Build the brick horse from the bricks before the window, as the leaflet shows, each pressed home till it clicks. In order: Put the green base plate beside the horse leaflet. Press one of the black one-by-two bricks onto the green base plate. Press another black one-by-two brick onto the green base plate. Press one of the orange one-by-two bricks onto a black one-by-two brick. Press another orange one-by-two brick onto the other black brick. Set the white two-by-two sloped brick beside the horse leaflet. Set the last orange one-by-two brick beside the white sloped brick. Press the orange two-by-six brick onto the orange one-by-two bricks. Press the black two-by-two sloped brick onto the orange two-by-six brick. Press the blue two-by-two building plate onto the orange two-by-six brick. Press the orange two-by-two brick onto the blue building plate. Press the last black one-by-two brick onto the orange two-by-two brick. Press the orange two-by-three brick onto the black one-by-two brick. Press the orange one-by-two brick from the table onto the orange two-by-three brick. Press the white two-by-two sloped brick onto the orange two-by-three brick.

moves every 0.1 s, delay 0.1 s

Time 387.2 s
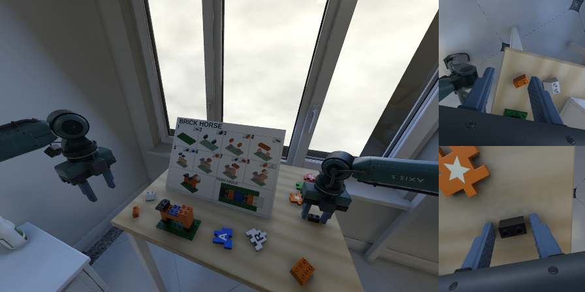C528 R579610326500600500595500469043e622532271 L413583330500600500534500594046e374538268

R500500500500500500460
R500500500500500500466
hold
hold
R500494500
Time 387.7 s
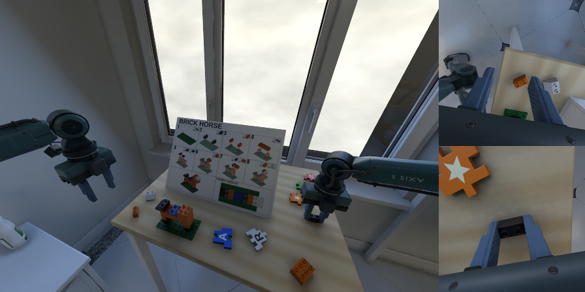C528 R579610326500600500595500469031e622532271 L413583330500600500534500594046e373538268

R499484499
R491476495500496500500
R480474489500490500500
R467476482500484500500
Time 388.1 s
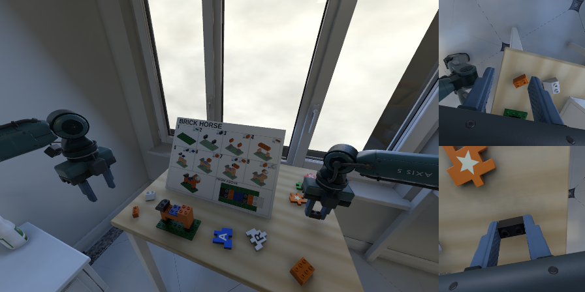C528 R575602324500600501597500475031e622529270 L413583330500600500534500594046e373538268

R455482475499480500500
R448488471499478500500e483484517
R445491469499477500500e479484521
R445491469500476500500e476485523
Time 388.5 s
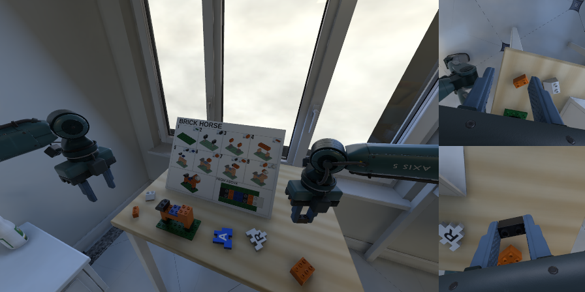C528 R554595313501600500600499506031e616523276 L413583330500600500534500594046e374538268

R445492469499477501500
R445492469499477501500
R444492469499476500500
R444491476500477500500e452486528
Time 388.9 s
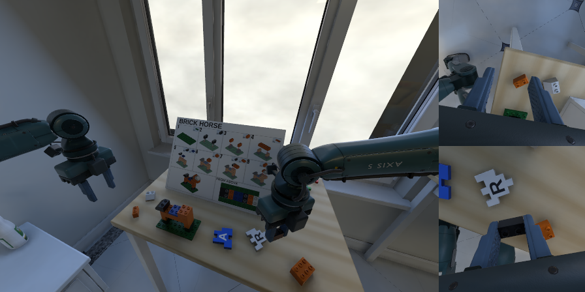C528 R528591299501600500590499544031e602518288 L413583330500600500534500594046e374538268

R441490485500477501500e446488526
R439488498500477501500
R441488513499477501500
R444487526500477501500
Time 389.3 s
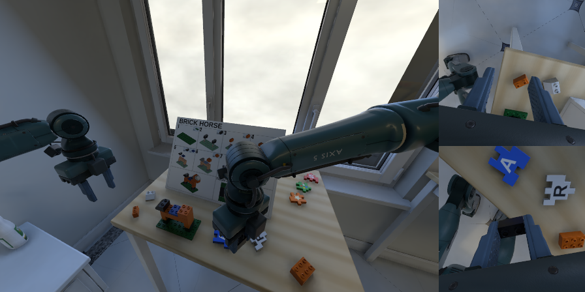C528 R503586301500600500570500571031e578515298 L413583330500600500534500594046e374538268

R448488534500477501500
R450488537501477500500
R452489537501478500500
R458494533501481500500
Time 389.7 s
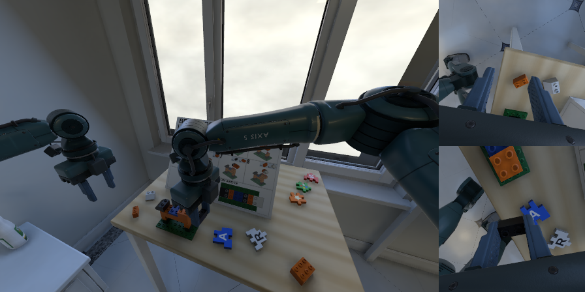C528 R483581315501600500543500590031e558519302 L413583330500600500534500594046e374538268

R465501529501486501500
R477508520501492501500
R490514511
R499514505
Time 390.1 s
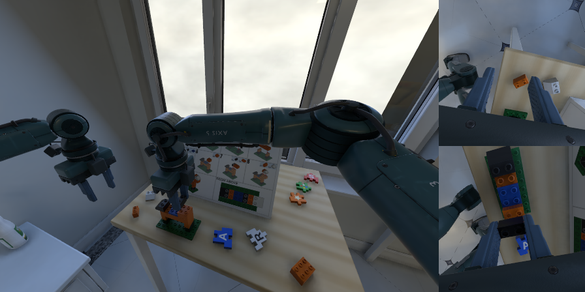C528 R474584322500600500534500594031e546523303 L413583330500600500534500594046e374538268

R501510502
R500505501
hold
hold
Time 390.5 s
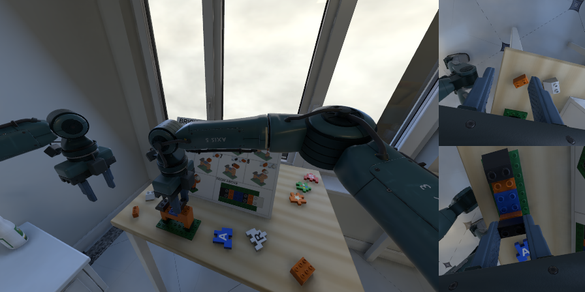C528 R474587322500600500534500594031e546525303 L413583330500600500534500594046e374538268

R501500500
hold
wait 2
R500500500499500499500
R500501500499499498500
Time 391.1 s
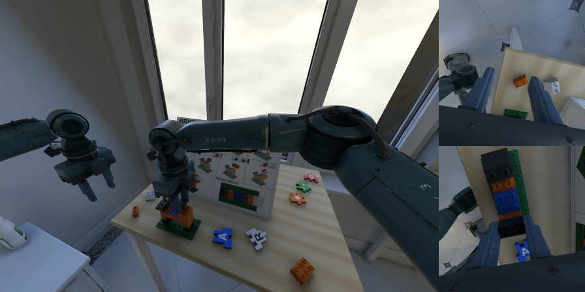C528 R475587322500600500534500594031e546525303 L413583330500600500534500594046e373538268

R500503500
R500505500
R500509500
R500512500
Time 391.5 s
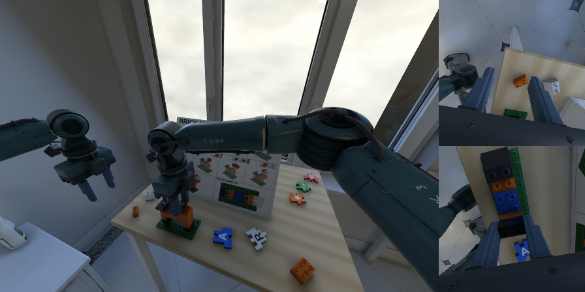C528 R475589322501600499533500594031e545526304 L413583330500600500534500594046e373538268

R500510500
hold
R500505500
R500500500
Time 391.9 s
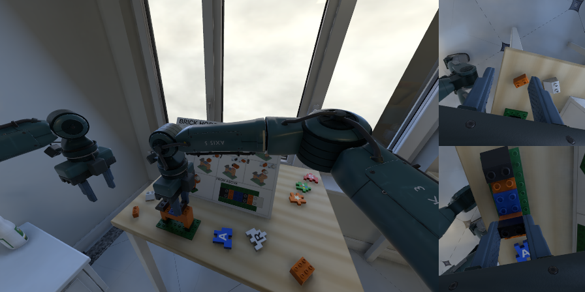C528 R475589322501600499533501594031e545526304 L413583330500600500534500594046e373538268

hold
R500499500
hold
hold
R500500500500500500510 L508505502500491500500
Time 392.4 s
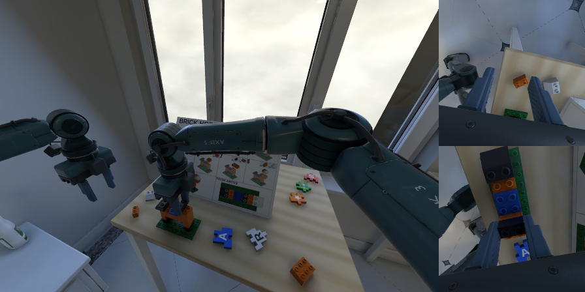C528 R475589322502600499533500594031e545526303 L413583330500600500534500594046e374538268

R500500500500500500509 L517511504500481500500
L524517506500472500500
R500498500 L527520507500467500500e510499518
R500488500 L529522508500465500500
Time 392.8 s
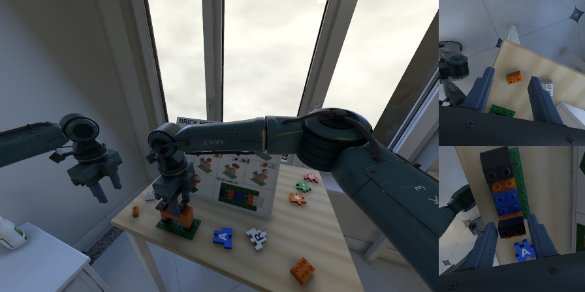C528 R475588322502600499533500594040e545526303 L422589333500600500498500600046e377538273

R502479499500500500506 L528522507500467501500
R514482495500496500500e516485498 L522522505500477500500
R527492489499492500500 L514520504500488500500
R541501485500487500500 L507512502500495500500
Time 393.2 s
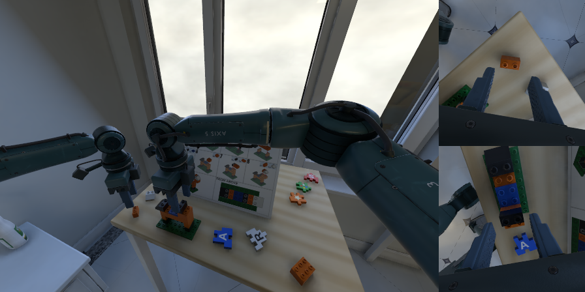C528 R480582320501600499528500596046e551521303 L432598335500600499464501593046e381539280

R549507481499484500500
R553510479499482500500
R556511477499481500500 L500500500
R557511478499481500500
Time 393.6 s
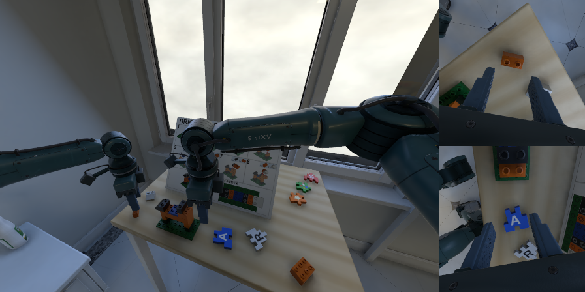C528 R499585312501600500506500600046e574522302 L432599335500600499463501593046e381540281

R557512478499481500500
R557512478499480500500
R557512477500480500500e555510473
R556511478499481500500e554509467
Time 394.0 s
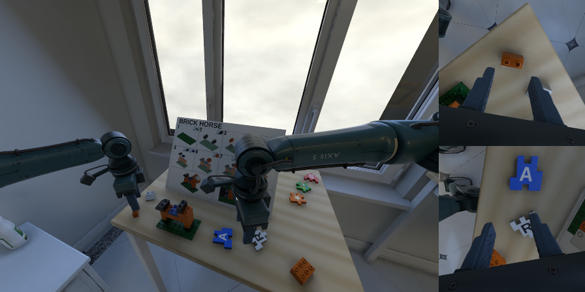C528 R523590303500600500478500598046e599526293 L432599335500600499463501593046e381540281

R554511479499482500500
R548512481499483500500
R541513483500486500500
R530514488500491499500
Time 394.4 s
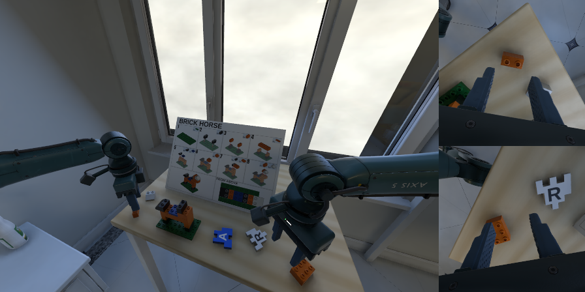C528 R544595294499600500454499589046e618532277 L432599335500600499463501593046e381540281

R521514492500495499500
R510509497
hold
hold
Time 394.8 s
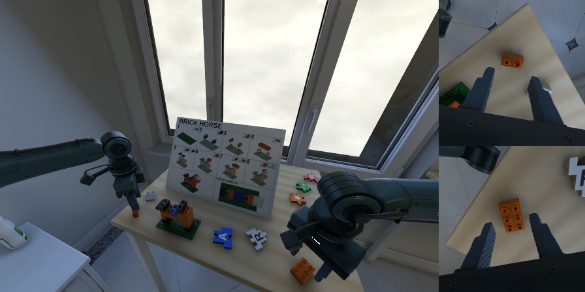C528 R551599291500600501449499586046e622535271 L432599335500600499463500593046e381540281

R500500500
R500502500 L499501499
R496509498 L495508497
R493518497 L491517494500499500500
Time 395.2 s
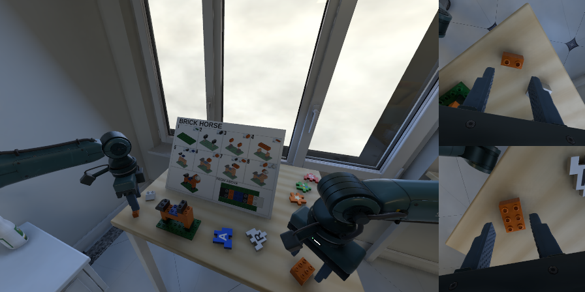C528 R551600291500600501449500586046e622535272 L432600335500600500463500593046e381540280

R494522497 L492522495
R498522499e497506506 L497520498
R500516500 L500515500
R500509500 L501509500
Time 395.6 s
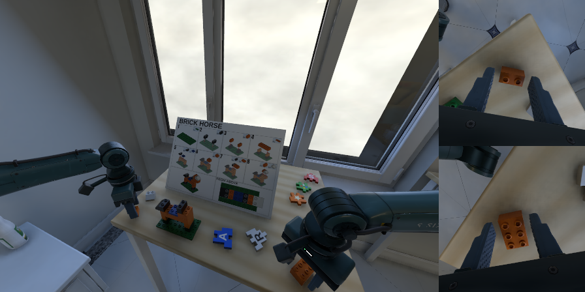C528 R549610290500600500449500586046e620538275 L429609334500600499462500593046e380543279

hold
hold
hold
R500500500500500500460
R500500500500500500460
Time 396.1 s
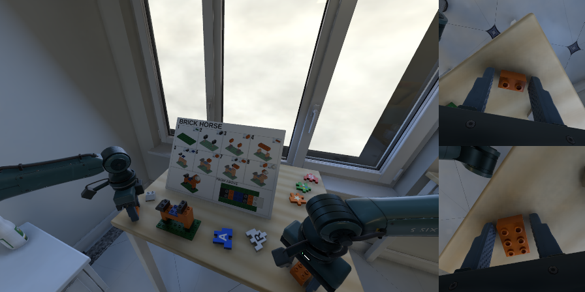C528 R549611290500600500449500586046e620539275 L430610333500600499462500593046e380543279

R500500500500500500460
hold
hold
R500500500500500500460
hold
